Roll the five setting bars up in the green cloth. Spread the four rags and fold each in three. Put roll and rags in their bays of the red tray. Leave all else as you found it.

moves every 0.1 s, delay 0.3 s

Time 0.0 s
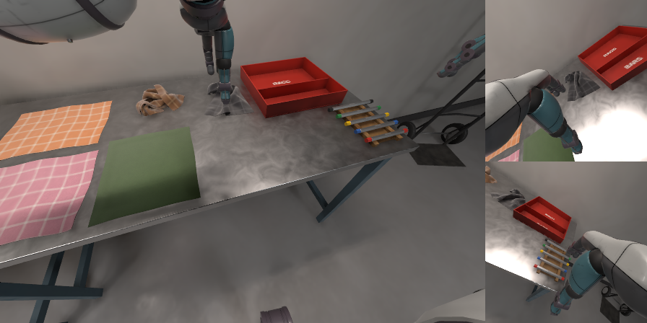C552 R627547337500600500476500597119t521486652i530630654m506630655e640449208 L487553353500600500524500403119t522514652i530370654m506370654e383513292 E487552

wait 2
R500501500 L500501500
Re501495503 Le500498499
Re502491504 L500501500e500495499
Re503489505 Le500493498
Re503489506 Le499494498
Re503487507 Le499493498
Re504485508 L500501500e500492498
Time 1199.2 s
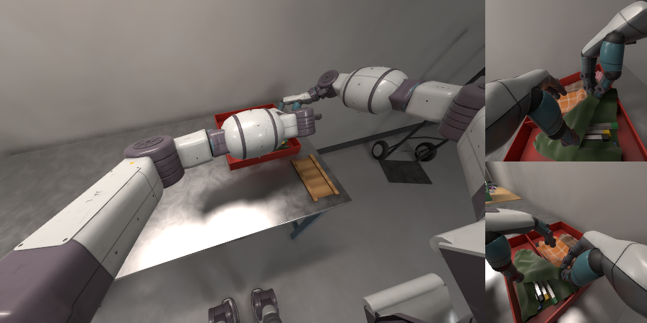C554 R549645411469586460420499560000t522554651i532570654m506567653e631561323 L532643395493597523555523420100t521502654i530382655m506382655e445592313 E486554

L501511501
L501511501
L501511501
L501509501
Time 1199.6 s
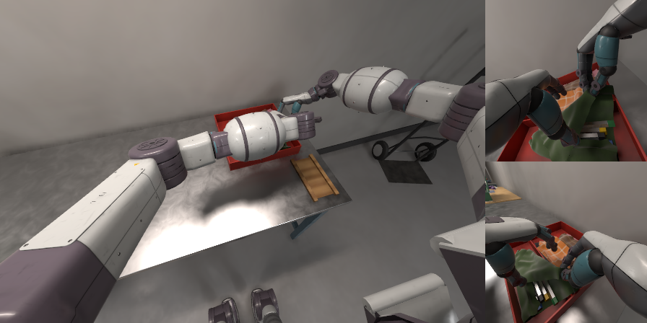C554 R549645411469586460420499560000t522554651i532570654m506567653e631561323 L533646395492597524555524420100t521502654i530382655m506382655e447593312 E486554

L500507501
L500505501
L499503502
L498501503
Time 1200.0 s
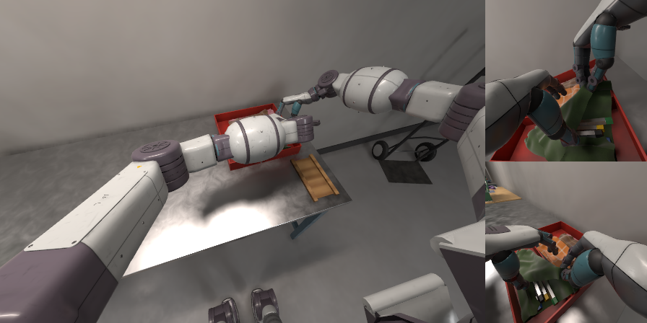C554 R549645411469586460420499560000t522554651i532570654m506567653e631561323 L533650395492597523555524420100t521502654i530382655m506382655e448595312 E486554

L496500505
L494500507
L493500508
L492501509e496495502
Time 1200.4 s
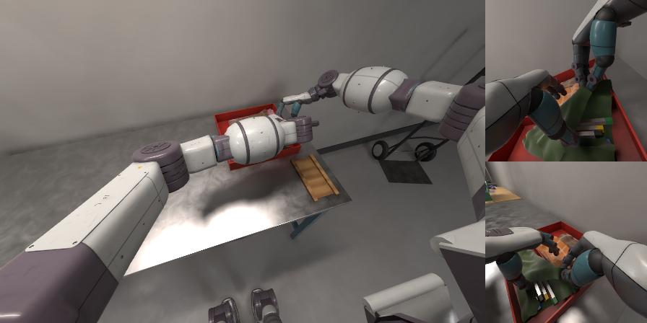C554 R549645411469586460420499560000t522554651i532570654m506567653e631561323 L533652397493597524555524420100t521502654i530382655m506382655e449595311 E486554

L493501509
L493500508
L495500505
L496500504
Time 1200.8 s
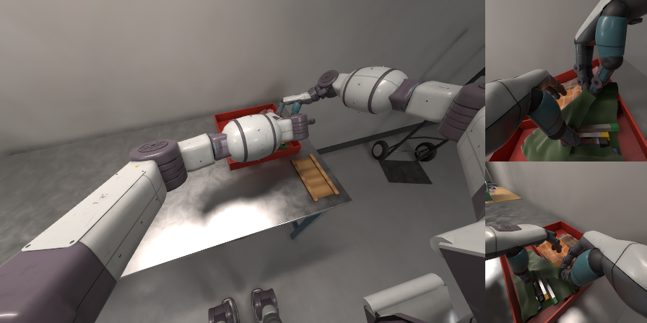C554 R549645411469586460420499560000t522554651i532570654m506567653e631561323 L530652400492597524555524420100t521502654i530382655m506382655e447595312 E486554

hold
L499500501
hold
hold
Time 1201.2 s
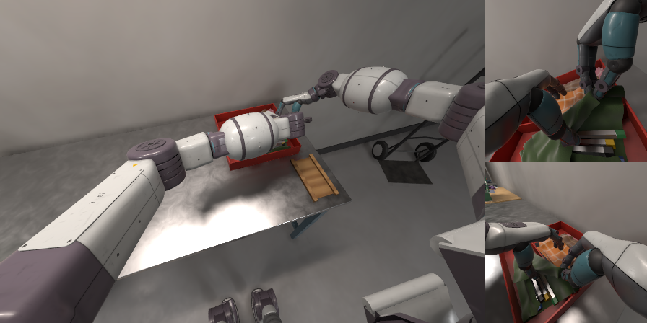C554 R549645411469586460420499560000t522554651i532570654m506567653e631561323 L528652402493597524555524420100t521502654i530382655m506382655e446594312 E486554

hold
L501500500
L502501500
L504502500
L505503500
L505503501
